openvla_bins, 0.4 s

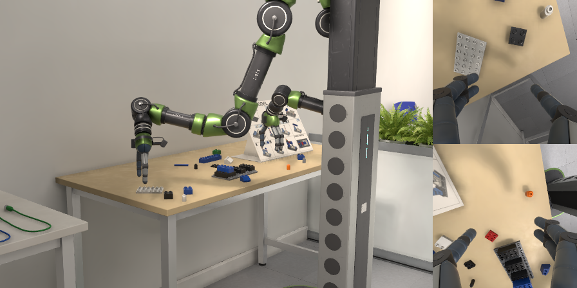R 237 6 2415, 0 98 17, 54 15 -83, 98, tips 0 -58 145, 12 57 146, -12 57 146. L -256 112 1936, -1 99 17, 21 17 -96, 88, tips 0 53 145, 12 -52 146, -12 -52 146. Base. Camera 1310, 0 -98 -17

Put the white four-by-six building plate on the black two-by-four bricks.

129 128 128 128 128 128 198 128 128 128 128 128 128 128 128 128 129 128 128 128 128 128 179 128 128 128 128 128 128 128 128 128 112 119 107
